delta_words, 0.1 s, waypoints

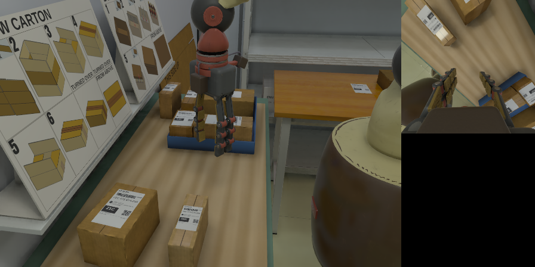R 22 379 689, 0 100 3, -66 -2 75, 63. Camera 542, 0 47 88, 100 1 0

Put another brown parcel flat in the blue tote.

R left 17 down 13 near 63 tipnear 1 ccw 13
